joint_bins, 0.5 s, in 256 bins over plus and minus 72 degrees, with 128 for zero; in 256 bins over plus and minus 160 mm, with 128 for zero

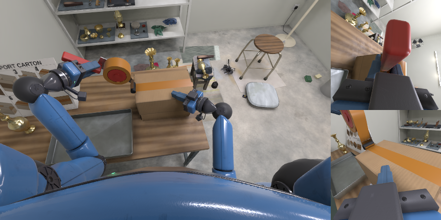R joints 1 -9 121 63 -67 -59, 485 -43 225, 54 80 -25, 83 -56 0, 0. L joints 31 11 136 51 -97 29, 519 281 363, 79 -43 -43, 7 -65 76, 26. Torso joints 729. Base. Head 0 62. Camera 93 0 806, 47 0 -88, 0 -100 0

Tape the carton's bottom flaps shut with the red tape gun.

128 128 128 128 128 128 0 131 120 126 131 137 134 0 128 128 128 128 128 128
